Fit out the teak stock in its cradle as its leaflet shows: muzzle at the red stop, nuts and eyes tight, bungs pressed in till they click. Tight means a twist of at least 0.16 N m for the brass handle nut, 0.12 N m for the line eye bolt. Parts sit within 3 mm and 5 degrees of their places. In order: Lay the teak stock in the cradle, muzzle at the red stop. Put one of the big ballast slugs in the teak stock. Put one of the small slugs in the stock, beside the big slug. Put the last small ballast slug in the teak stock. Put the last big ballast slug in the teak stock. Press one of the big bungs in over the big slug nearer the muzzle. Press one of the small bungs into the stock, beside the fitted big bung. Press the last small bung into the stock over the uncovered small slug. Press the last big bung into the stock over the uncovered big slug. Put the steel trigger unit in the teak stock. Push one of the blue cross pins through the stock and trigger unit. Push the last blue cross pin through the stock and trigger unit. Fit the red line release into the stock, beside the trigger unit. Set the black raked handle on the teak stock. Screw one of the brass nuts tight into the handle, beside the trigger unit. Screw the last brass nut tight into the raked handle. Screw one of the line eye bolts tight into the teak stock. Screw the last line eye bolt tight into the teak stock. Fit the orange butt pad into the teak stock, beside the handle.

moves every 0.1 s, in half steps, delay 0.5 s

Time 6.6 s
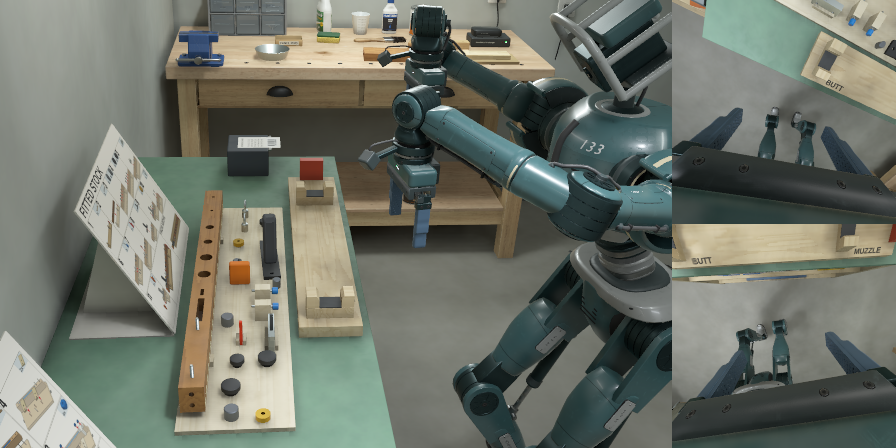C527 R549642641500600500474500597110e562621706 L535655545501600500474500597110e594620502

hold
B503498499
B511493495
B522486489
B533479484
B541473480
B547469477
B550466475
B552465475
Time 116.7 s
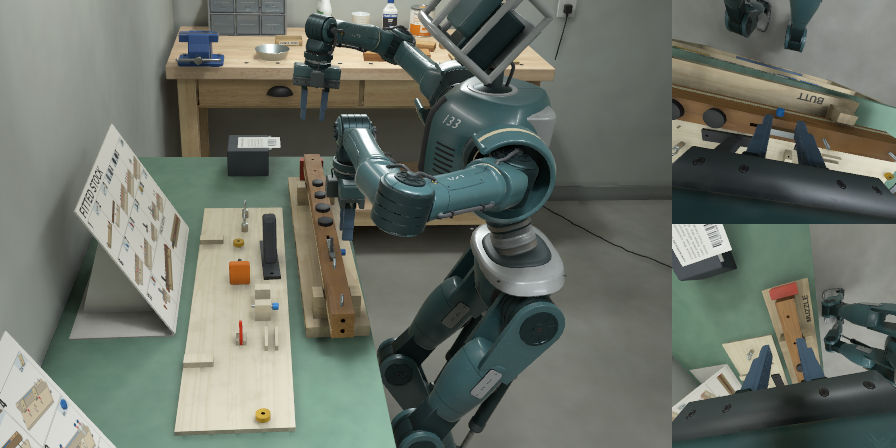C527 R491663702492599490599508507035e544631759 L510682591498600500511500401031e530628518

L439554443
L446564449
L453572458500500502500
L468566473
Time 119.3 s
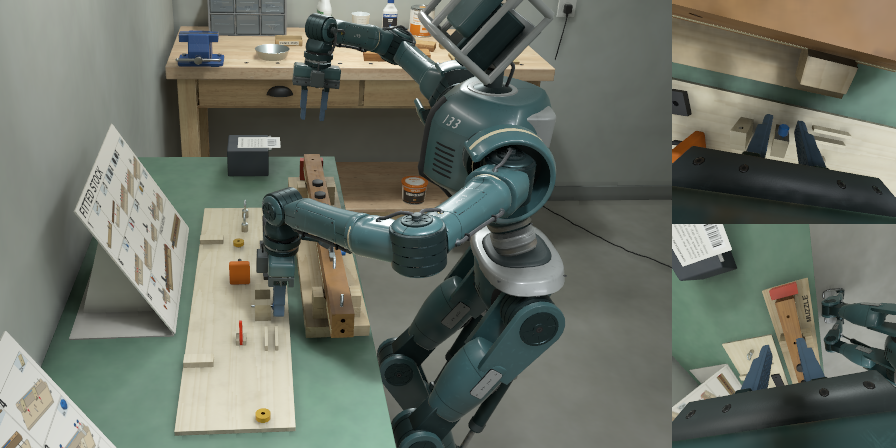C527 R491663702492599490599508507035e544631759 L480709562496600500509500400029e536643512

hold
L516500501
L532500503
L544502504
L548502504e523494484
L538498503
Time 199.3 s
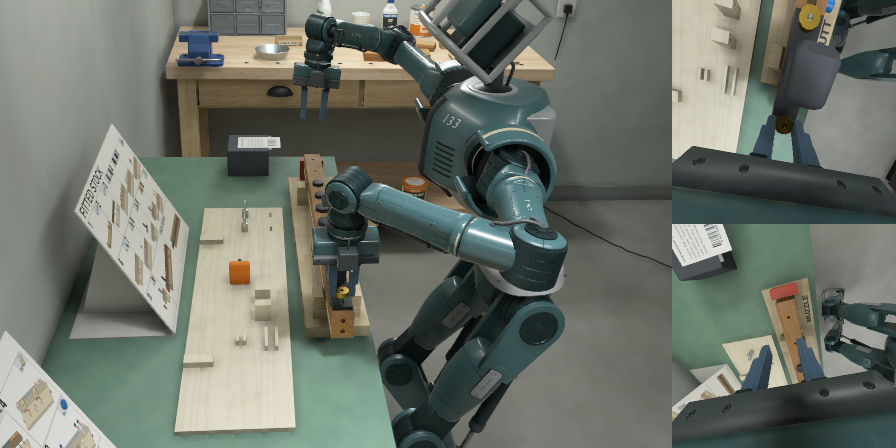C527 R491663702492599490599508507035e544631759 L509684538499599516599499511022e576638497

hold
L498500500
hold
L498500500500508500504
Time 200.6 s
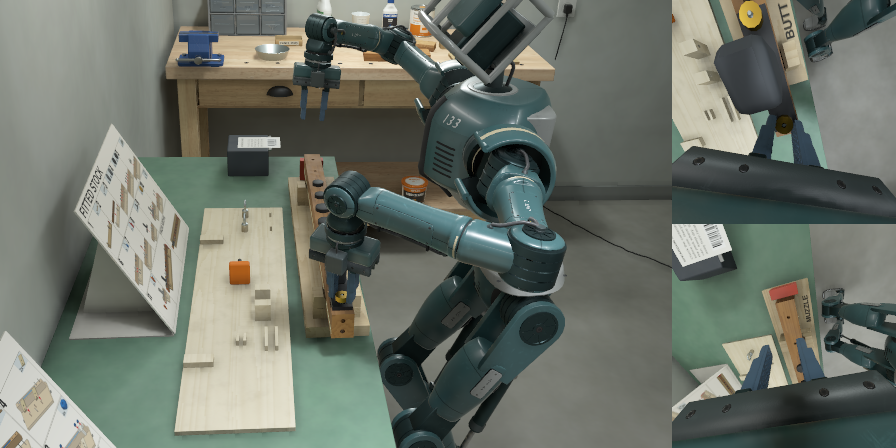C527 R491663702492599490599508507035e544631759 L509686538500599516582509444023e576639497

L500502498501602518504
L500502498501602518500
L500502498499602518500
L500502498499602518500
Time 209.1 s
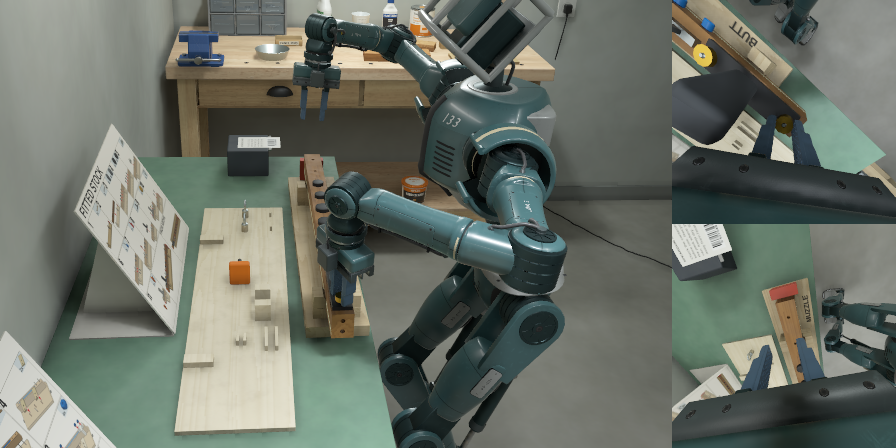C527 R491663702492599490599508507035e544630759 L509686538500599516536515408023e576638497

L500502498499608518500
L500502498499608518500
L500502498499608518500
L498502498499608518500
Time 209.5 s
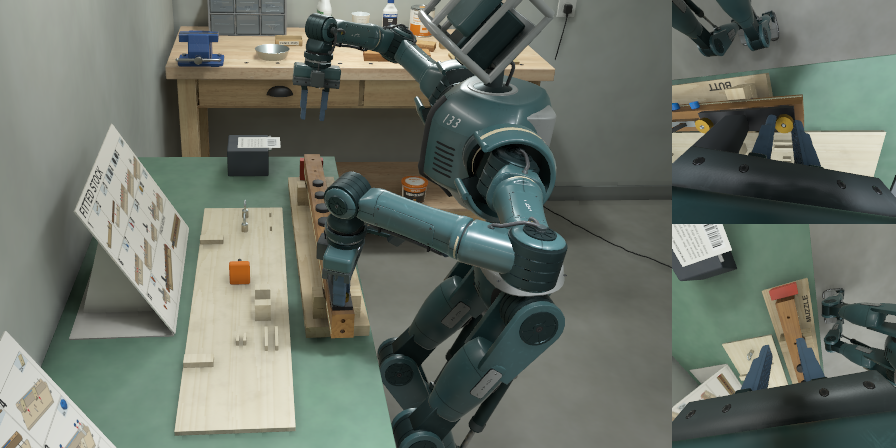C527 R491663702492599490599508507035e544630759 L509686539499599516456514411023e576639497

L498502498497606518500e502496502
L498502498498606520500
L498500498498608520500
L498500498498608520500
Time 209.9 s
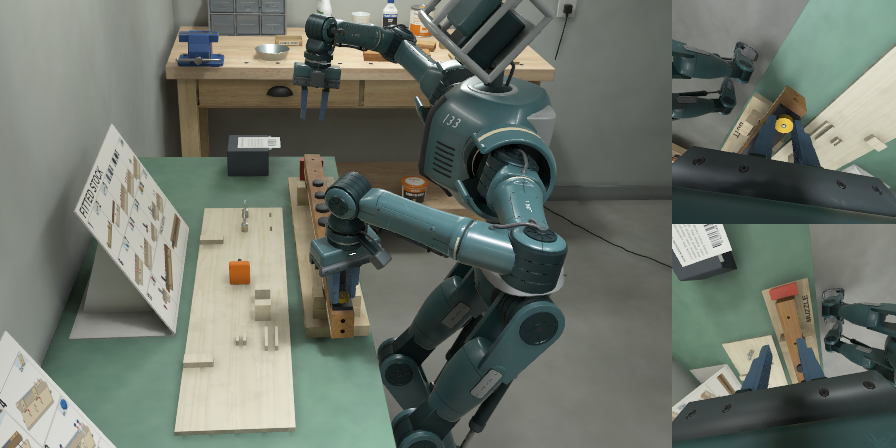C527 R491663702492599490599508507035e544630759 L509686539499599516407506463023e576639497

L498500498498608520500
L498500498498608520500
L498500498498606520500
L498500498499606518500
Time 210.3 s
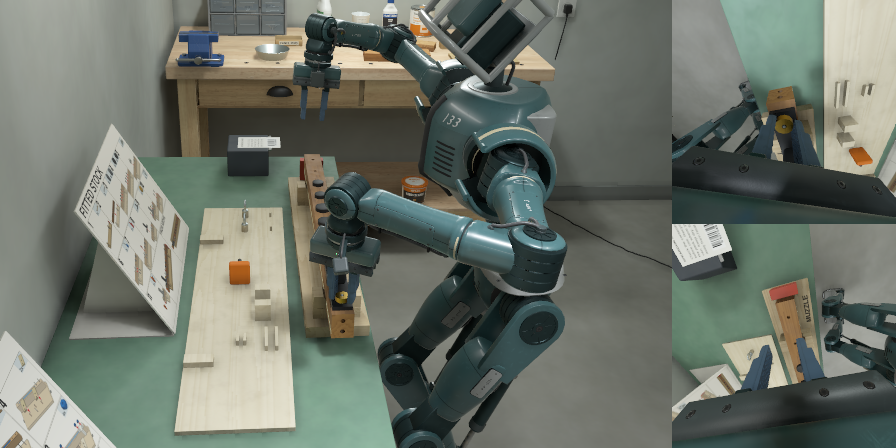C527 R491663702492599490599508507035e544630759 L509687539500599516414492551023e576639497

L498500498499600516514
L498500498499564512509
L498500500
hold
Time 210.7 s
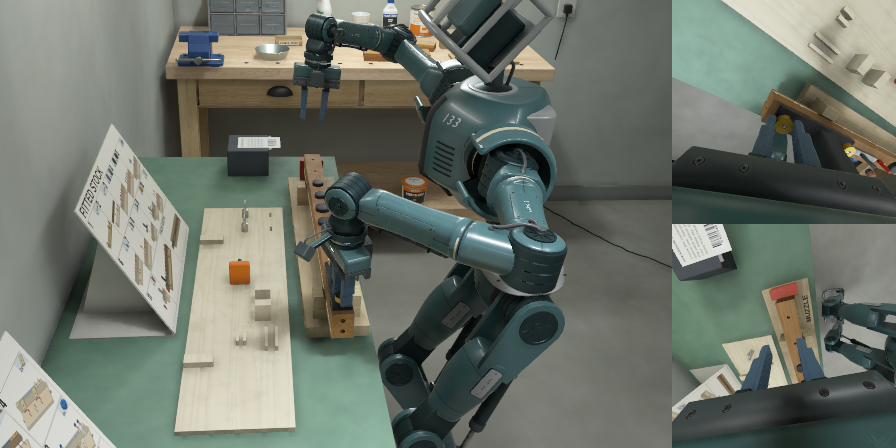C527 R491663702492599490599508507035e544630759 L509687539500599516480484597023e576639497

L500500500500492498500
Re500500498 L500500500501454492500e500492500
L500500500501414486500
L500498500501396484500
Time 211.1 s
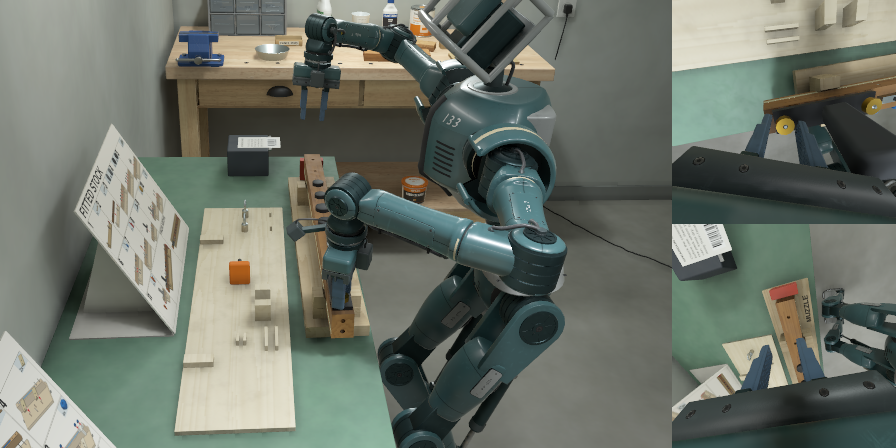C527 R491663702492599490599508507035e544630759 L509687538499599516528485595032e577640497

L502500500503394482500
L500500500503392482500
L500500500501392482500
L500500500501392482500
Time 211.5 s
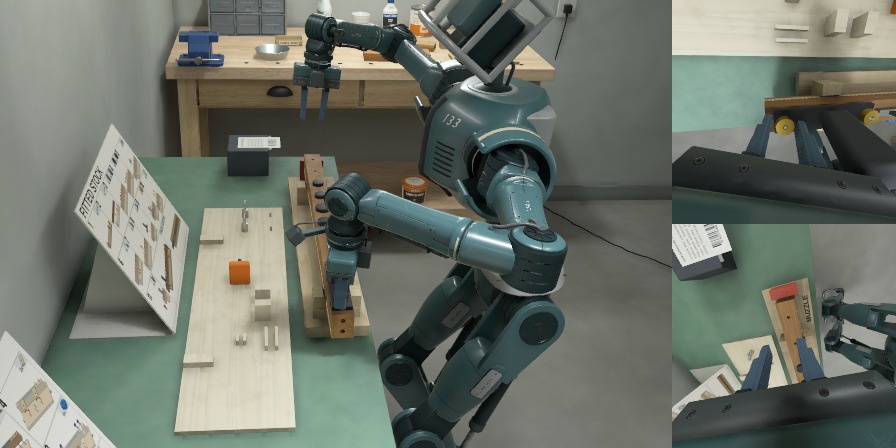C527 R491663702492599490599508507035e544630759 L509686538499599516494484599032e576639497

L500500500501392482500
L500500500501392482500
L500500500501394482500
L500500500501394482500
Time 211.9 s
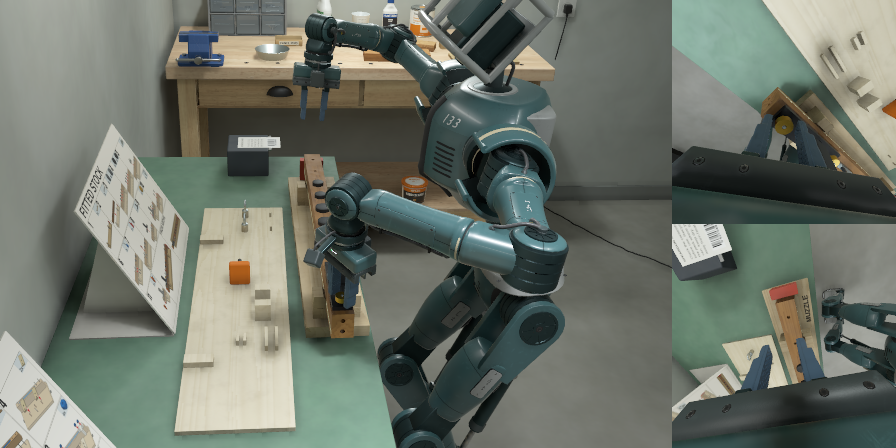C527 R491663702492599490599508507035e544630759 L509687538499599516430488570032e577639497

Re502500500 L500500500501392482500e502494500
L500500500501392482500
L500500500501392484500
L500502500501392482500
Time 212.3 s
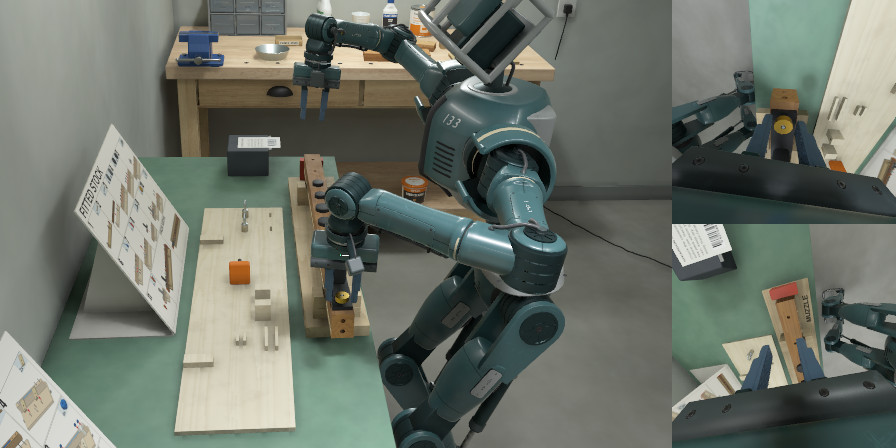C527 R491663702492599490599508507035e544630759 L509686538500599516401502487032e576639497

L500500500501392482500
L500500500501392482500
L500500500501394482500
L500500500501394482500
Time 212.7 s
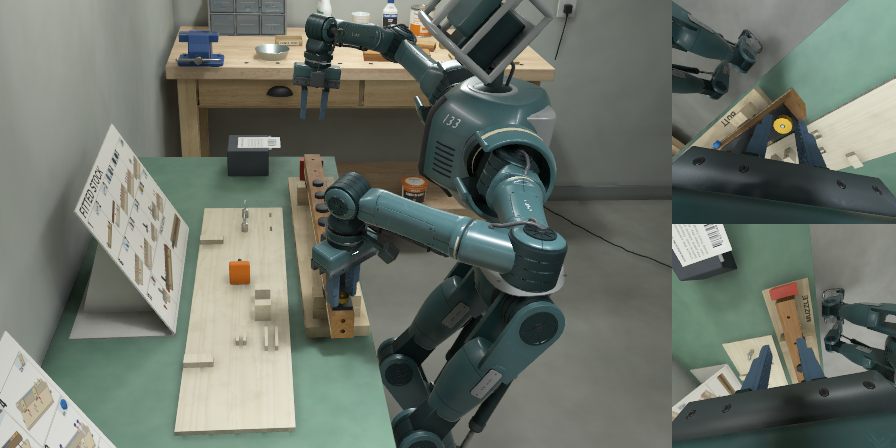C527 R491663702492599490599508507035e545630759 L509687538499599516443513419032e577639497

L500500500501392482500
L500500500501392482500
L500500500501392482500e502494502
Re498506500 L500500500501392482500
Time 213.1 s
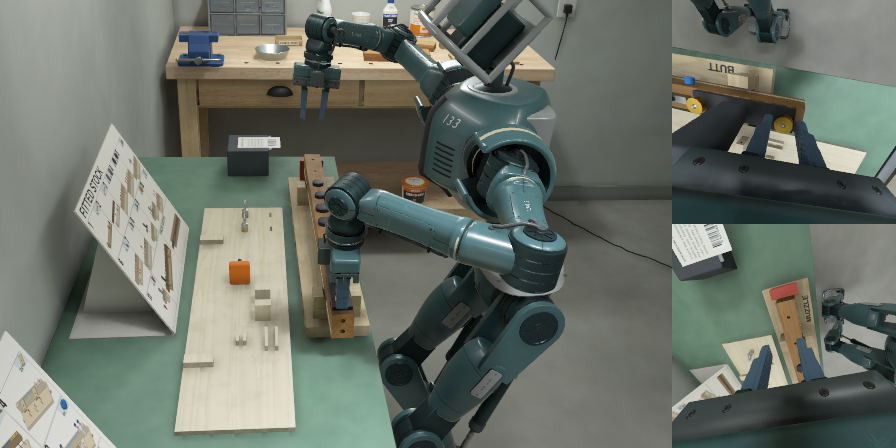C527 R491663702492599490599508507035e545630759 L509687538500599516522516404032e576639497

L500500500501392482500e500498502
L500500500501394482500
L500498500501394482500
L500500500501392482500
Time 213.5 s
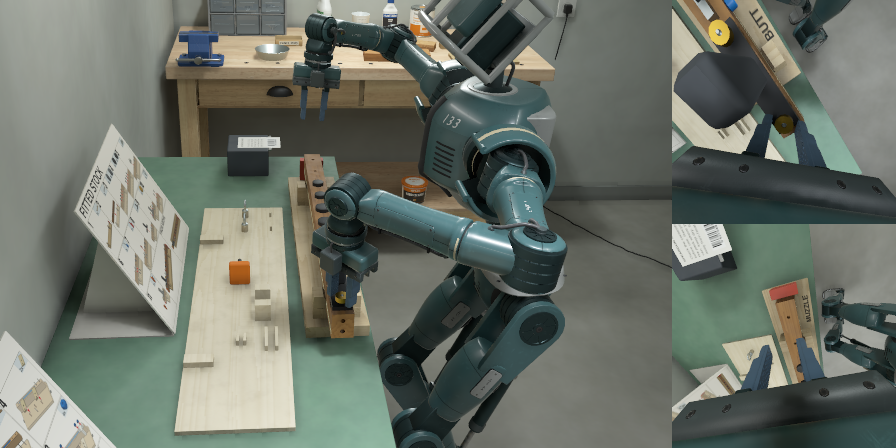C527 R491663702493599490599508507035e545630759 L509687538500599516587508451032e576639497

L500500500501400484500
L500500500501438490500
L500500500500478496500
hold
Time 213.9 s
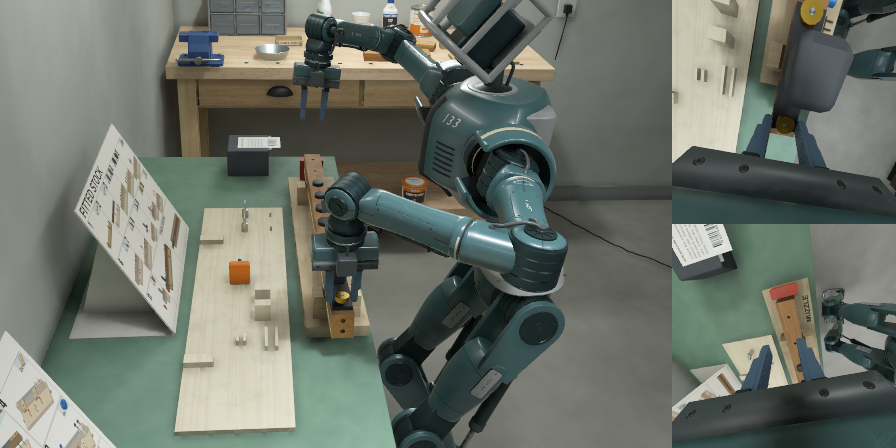C527 R491663702492599490599508507035e544630759 L509686538500599516595496530032e577638497

L500500500500500500493
hold
L500500500500500500493
L498502500500500500493
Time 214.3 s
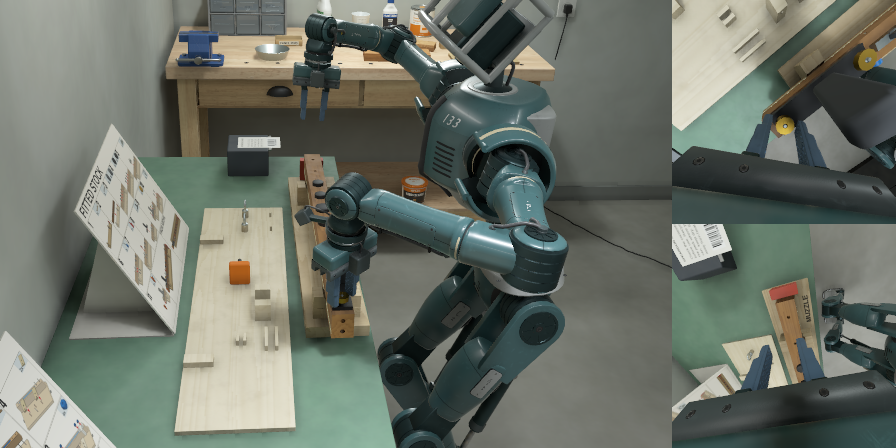C527 R491663702492599490599508507035e544630759 L509686538499599516570489571032e577639497

hold
hold
L498502498500500500493
L498502498500500500504
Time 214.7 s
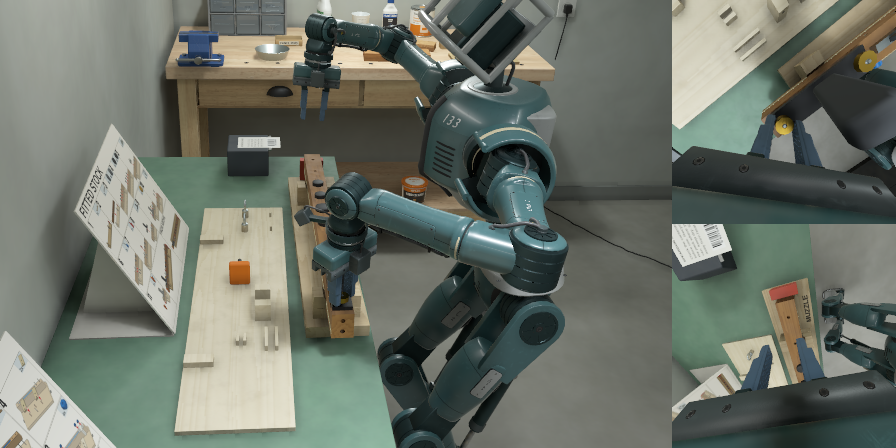C527 R491663702492599490599508507035e544630759 L509686538499599516570489571024e577639497

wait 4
L498502498499546508500
L498502498499592516500
L498502498499606518500
L498502498497608518504
Re500500498 L498502498496610520500e500494500
L498502498498610520500
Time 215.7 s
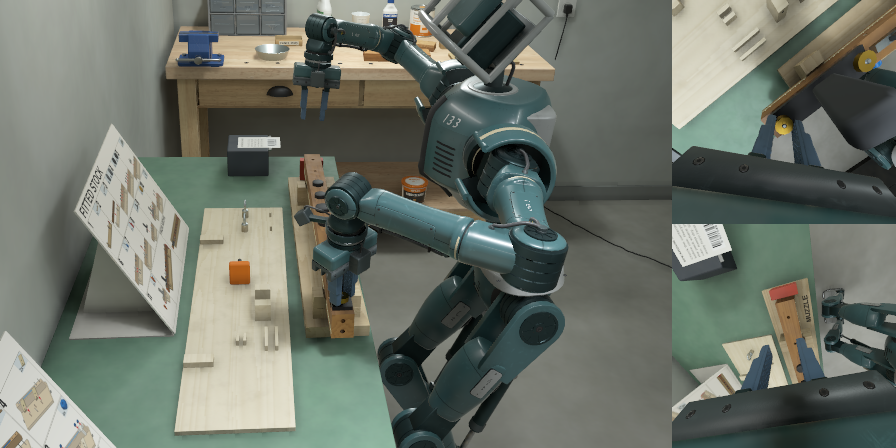C527 R491663702492599490599508507035e544630759 L509686539500599516573489568024e577639497

L498500498498608520500
L498500498498608520500
L498500498498608520500
L498500498500608520500
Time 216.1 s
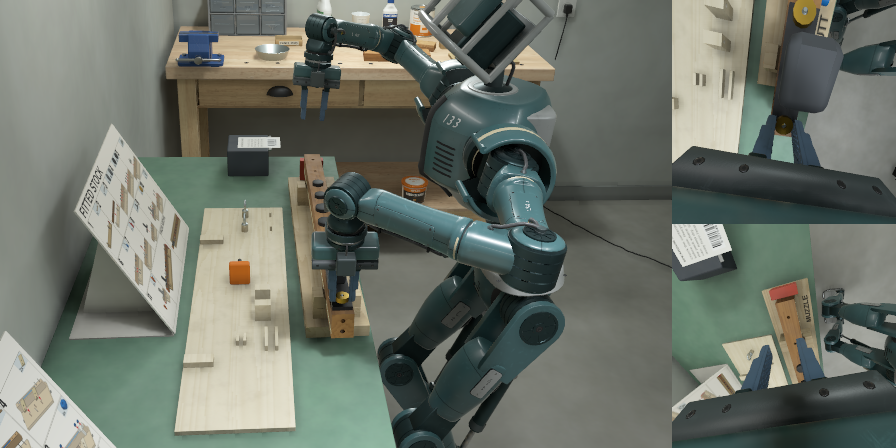C527 R491663702492599490599508507035e544630759 L509686539500599516599502484023e576638497

L498500498500610520500
L498500498500610520500
L498500498498608520500
L498502498499608518500
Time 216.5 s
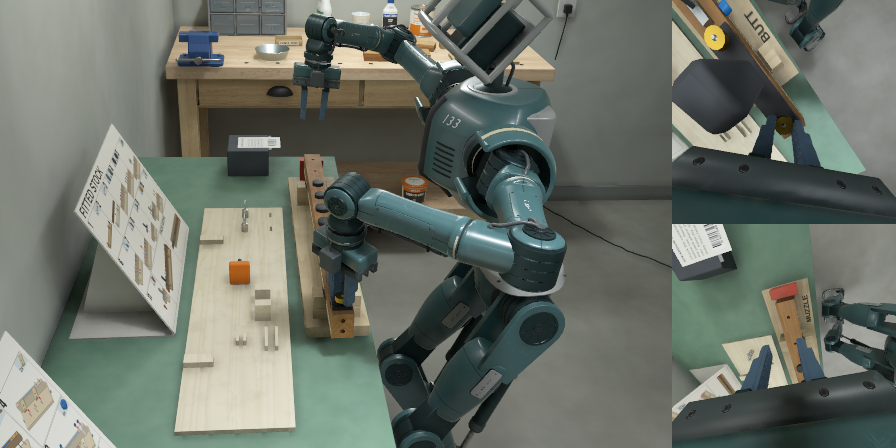C527 R491663702492599490599508507035e544630759 L509687539500599515555513418023e576639497

L498502498499608518500e502496502
L498502498499608518500
L498502498498608520500
L498502498499608518500
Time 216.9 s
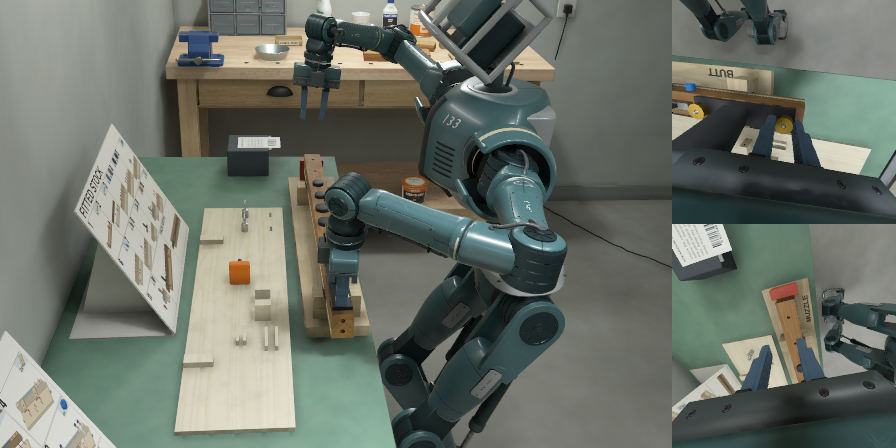C527 R491663702492599490599508507035e544630759 L509687538500599516476515404023e576639497

L498502498499608518500
L498502498499610518500
L498502498498610520500
L498500498498608520500
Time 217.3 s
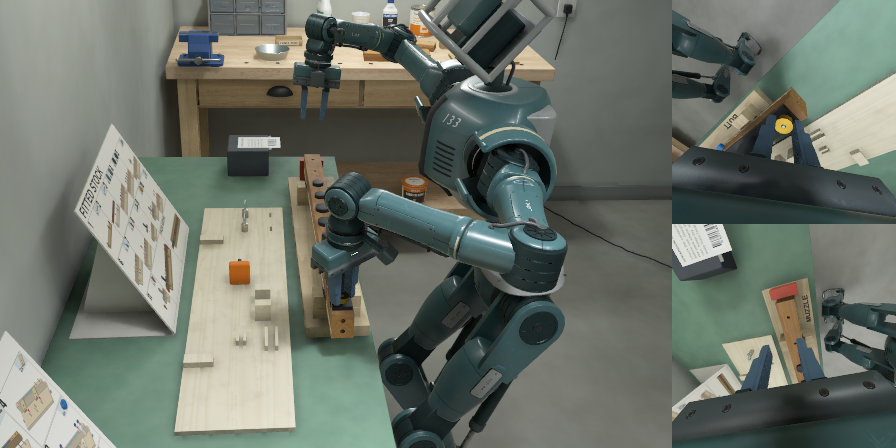C527 R491663702492599490599508507035e544630759 L509686539500599516418509444023e576639497

L498500498498608520500
Re500500498 L498500500498608520500e504494500
L498500500500608520500
L498500500500608520500
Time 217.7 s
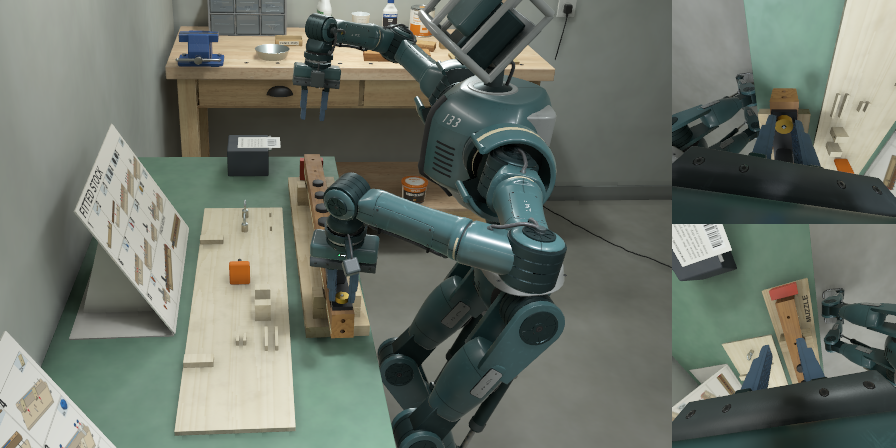C527 R491663702492599490599508507035e544630759 L509687538501599516406495532023e576639497

L498500498499608518500
L498500498499600518514
L498500498499562512509
L500502500500522504500
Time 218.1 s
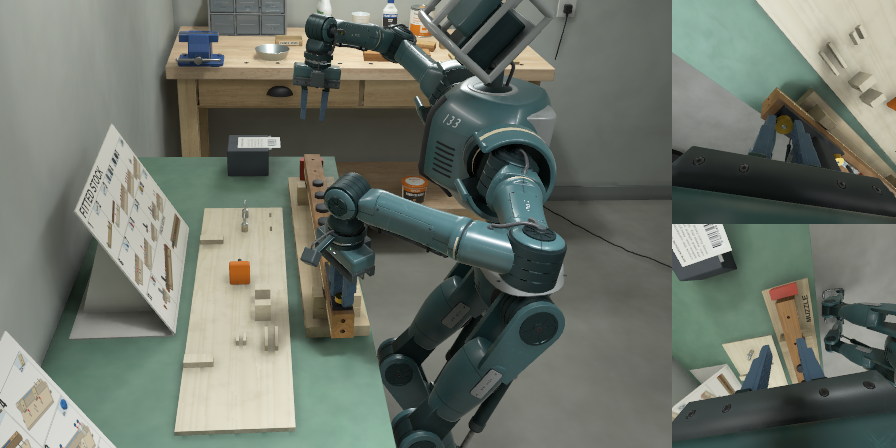C527 R491663702492599490599508507035e544630759 L509687538500599516460485591023e576639497

hold
L500500500500492498500
L500500500501454492500
L500500500501414486500
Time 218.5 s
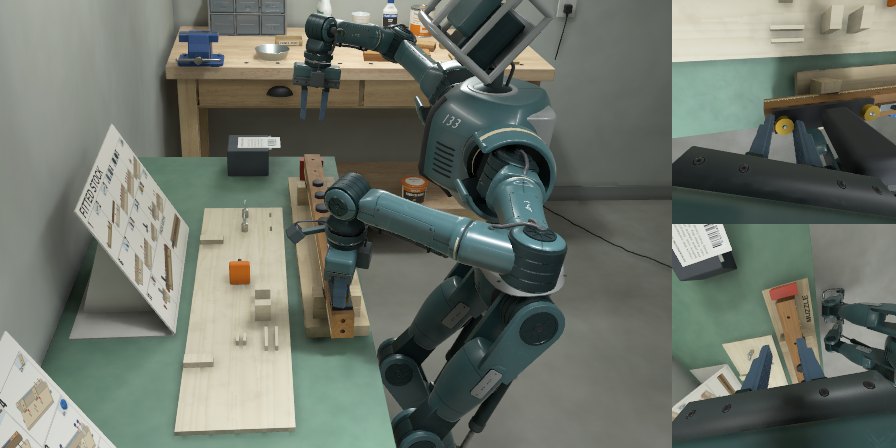C527 R491663702492599490599508507035e544630759 L509687538499599516525485596032e576639497

L500500500501396482500
L500500500501392482500
L500500500501392482500
L502500500501392482500
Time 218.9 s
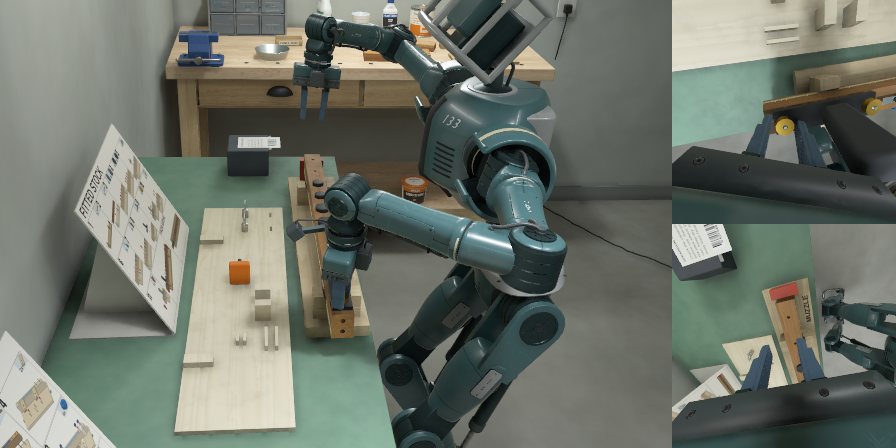C527 R491663702492599490599508507035e544630759 L509687538499599516514484598032e576639497

L500500500501392482500e504494500
Re498504500 L500500500501392484500
L500500500501392484500
L500500500501394482500
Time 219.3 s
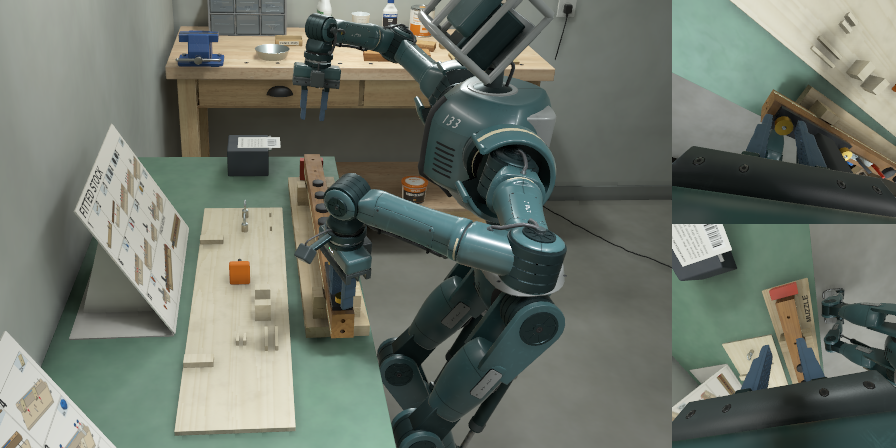C527 R491663702492599490599508507035e544630759 L509687538500599516446487583032e576639497

L500498500501394482500e500494502
L500500500501392482500
L500500500501392482500
L500502500501392482500
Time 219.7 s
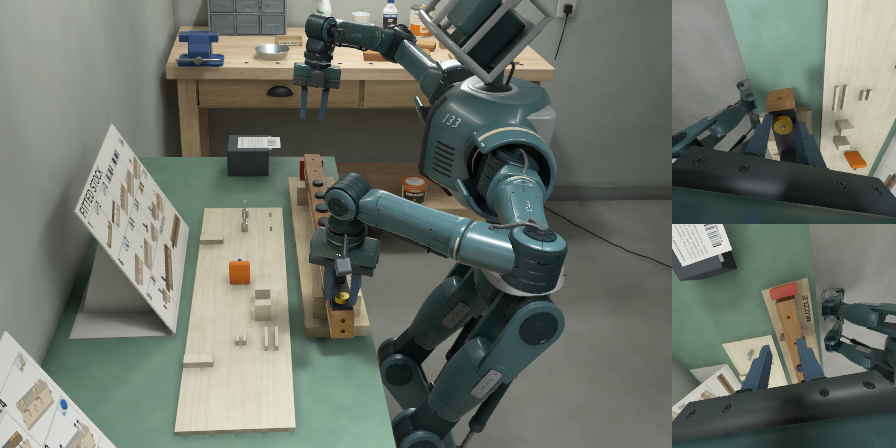C527 R491663702492599490599508507035e544630759 L509687538499599516402496517032e576639497

L500500500501392482500
L500500500501392484500
L500500500501392484500
L500500500501394482500
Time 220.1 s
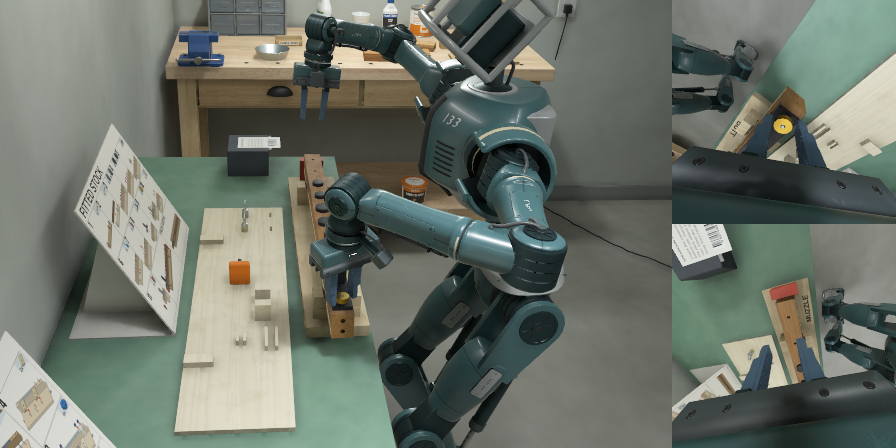C527 R491663702492599490599508507035e544630759 L509687538500599516427511432032e576639497

L500500500501394482500
Re500500498 L500500500501392482500e502494500
L500500500501392482500
L500498500501392482500
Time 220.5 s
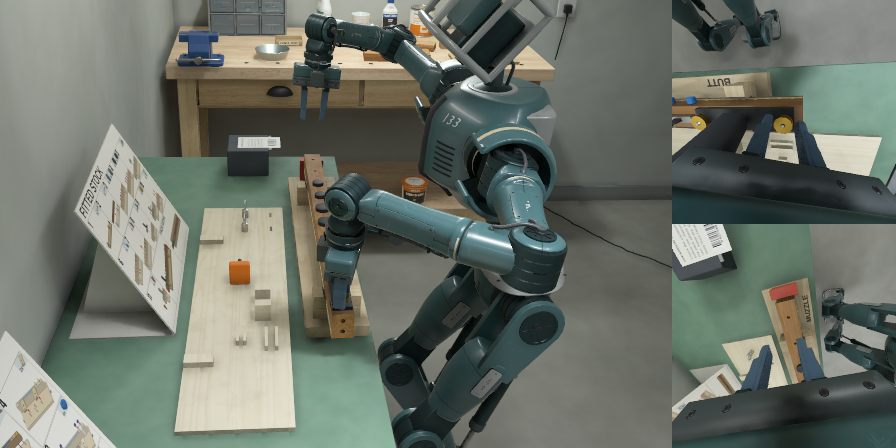C527 R491663702493599490599508507035e544630759 L509687538499599516491516402032e576639497

L500500500501392482500
L500500500501392482500
L500500500501394482500
L500500500501394482500
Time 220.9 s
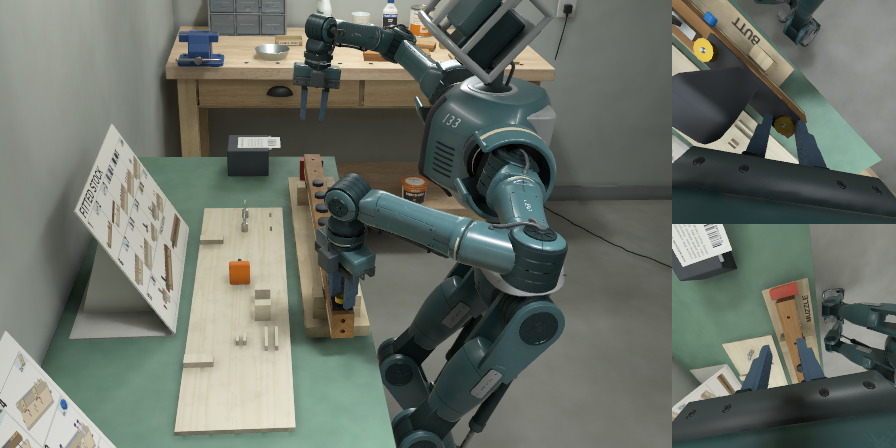C527 R491663702492599490599508507035e544630759 L509687538499599516567512427032e576639497

L500500500501392482500
L500500500501400484500
L500500500501438490500
L500500500500478496500
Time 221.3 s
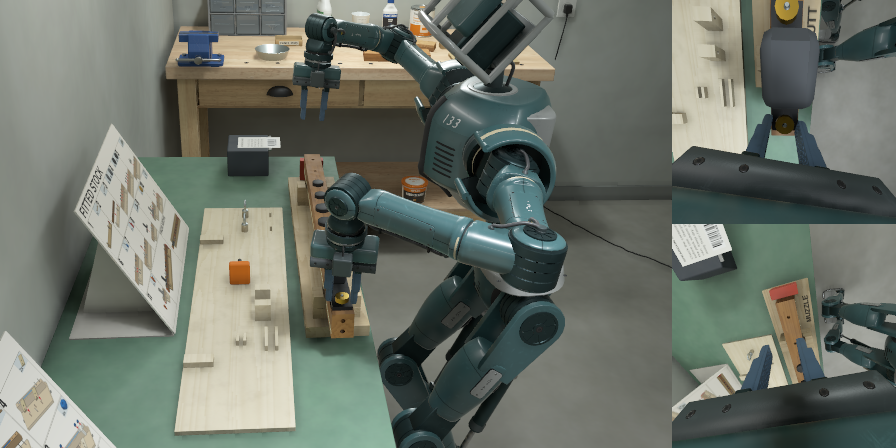C527 R491663702492599490599508507035e544630759 L509687538500599516600499509032e576639497

hold
L500500500500500500493
hold
hold
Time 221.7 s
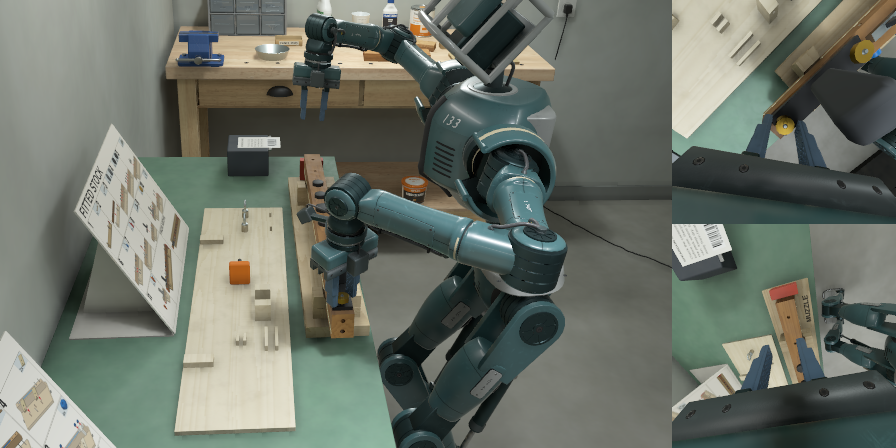C527 R491663702492599490599508507035e544630759 L509687538499599516573490567032e576639497

L500500500500500500493
hold
L498500498
hold
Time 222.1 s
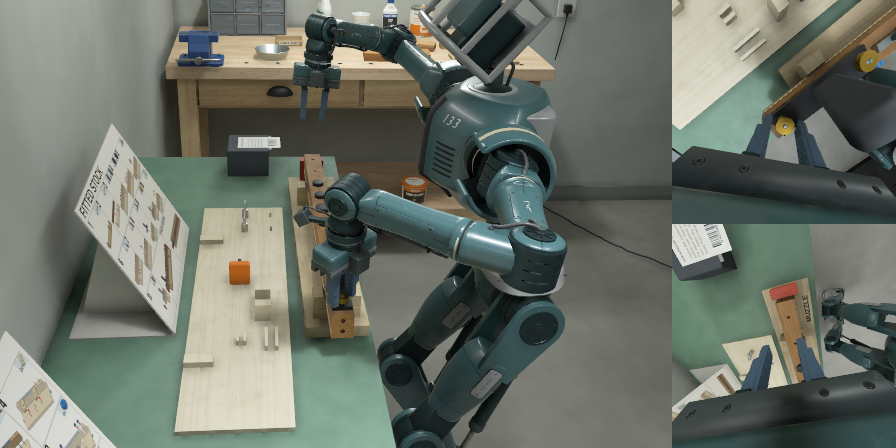C527 R491663702492599490599508507035e544630759 L509687538500599516570489570026e576639497

L498500498500500500493
L498500498500500500504
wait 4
L498500498499546508500
L498500498499590516500
L498502498499606518500
L498502498499608518500
L498502498498608520504
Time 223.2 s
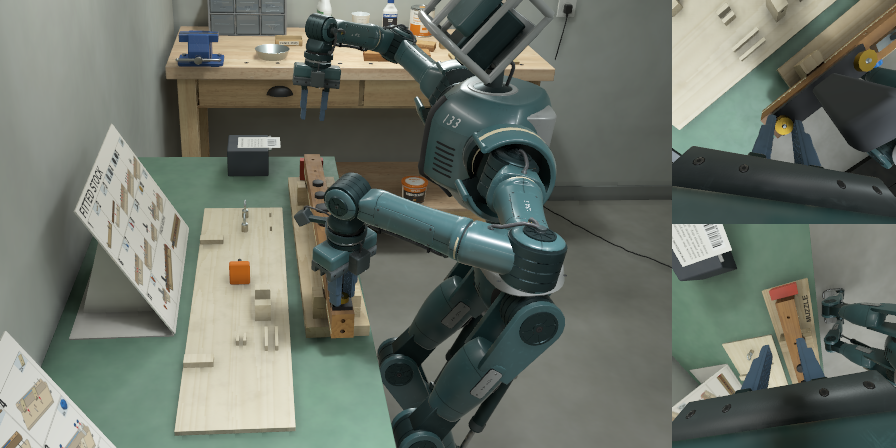C527 R491663702492599490599508507035e544630759 L509687539500599516570489570023e576639497

L498502498498608520500
L498502498498610520500
L498500498498610520500
L498500498498608520500
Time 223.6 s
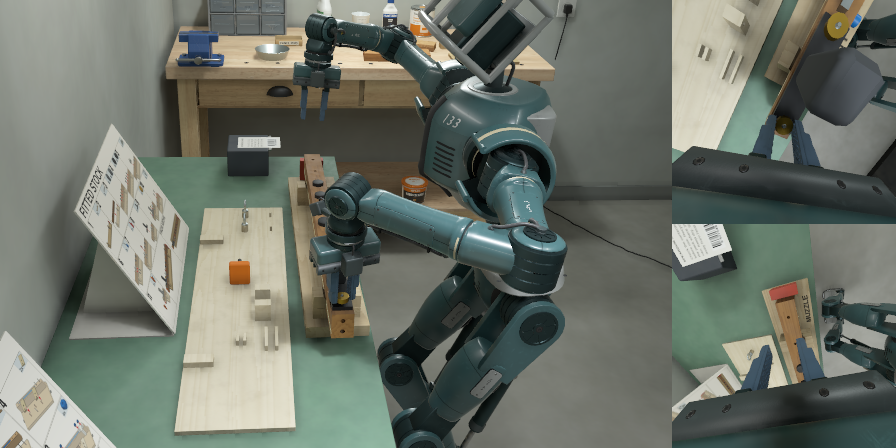C527 R491663702492599490599508507035e544630759 L509687539500599516597496525023e576639497

L498500498500608520500
L498500498500608520500
L498500498500608520500e506496500
L498500498498608520500
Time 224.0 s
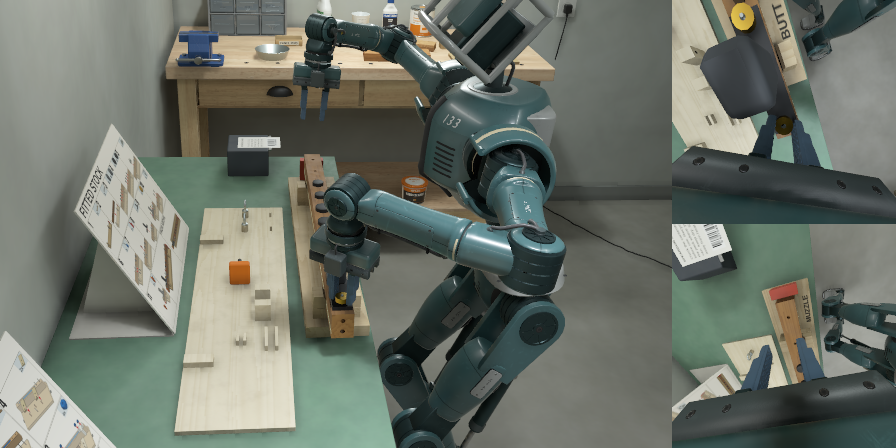C527 R491663702492599490599508507035e544630759 L509687539501599516584508446023e576640497

L498500498498608520500
L498500498499608518500
L498500498499608518500
L498500498499608518500
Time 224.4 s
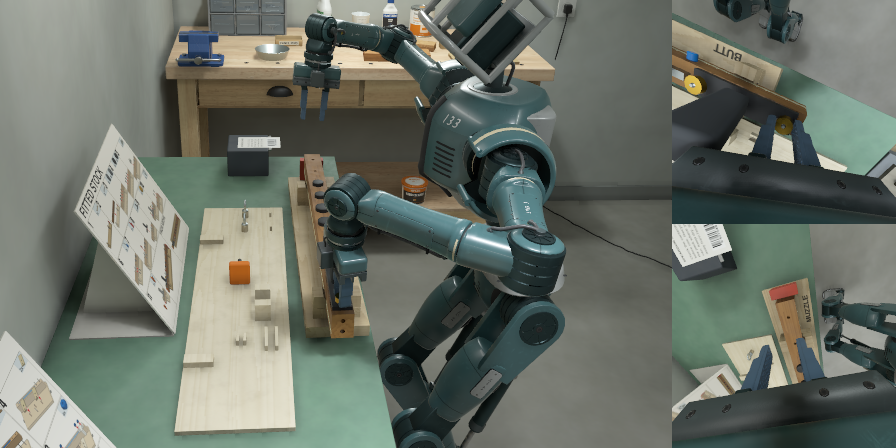C527 R491663702492599490599508507035e544630759 L509687539500599516506516401023e576640497

L498500498499608518500
L498502498499608518500
L498502498498608520500
L498502498498608520500
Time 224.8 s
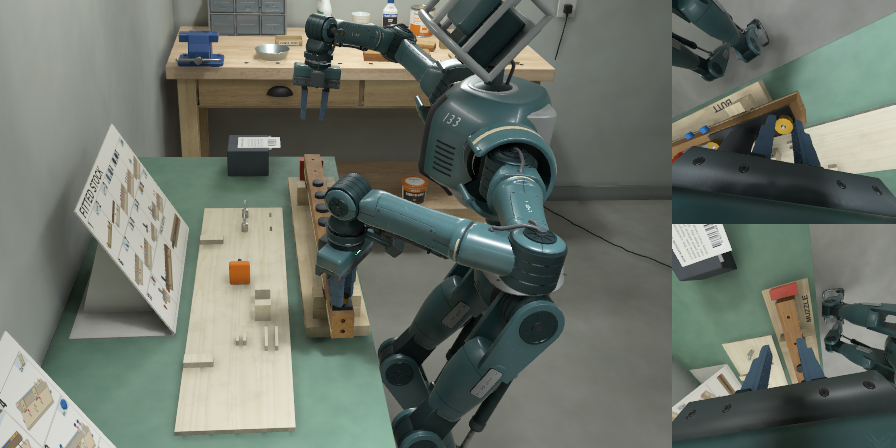C527 R491663702493599490599508507035e544630759 L509687539500599516431511429023e576640497

L498500498498608520500
Re500500498 L498500498498608520500e502494500
L498500500498608520500
L498500500498608520500
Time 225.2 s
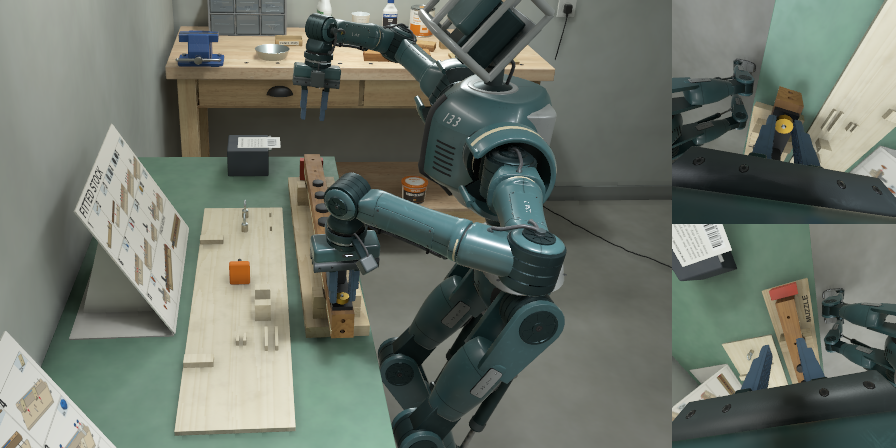C527 R491663702492599490599508507035e544630759 L509687539500599516400502492023e576640497

L498500500501610518500
L498500498501608518500
L498500498499600518515
L498500498499562512509
